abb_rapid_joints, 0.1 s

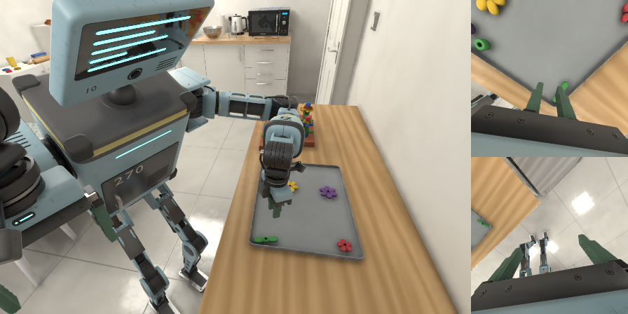R joints 11 139 39 108 137 -86 41, 420 -269 1145, 0 0 -100, 0 -100 0, 110. L joints 106 45 -80 113 -98 94 -57, 466 193 868, -1 0 -100, 82 -57 0, 26. Torso joints 379. Base. Camera 712 -247 1429, -54 61 -58, 77 64 -5
T_ROB_R: MoveAbsJ [10.8,139.1,39.3,107.6,137.0,-85.9,41.0], vmax, fine, tool0;
T_ROB_R: g_MoveTo 110.0;
T_ROB_L: MoveAbsJ [106.0,44.5,-79.9,113.0,-97.9,94.4,-57.1], vmax, fine, tool0;
T_ROB_L: g_MoveTo 25.7;
Set_torso [379.1];
Set_base [0.0,0.0,0.0];

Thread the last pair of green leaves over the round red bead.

T_ROB_R: MoveAbsJ [10.9,139.2,39.3,107.6,137.1,-85.9,41.1], vmax, fine, tool0;
T_ROB_L: MoveAbsJ [105.2,38.3,-81.3,107.0,-100.6,92.7,-64.4], vmax, fine, tool0;
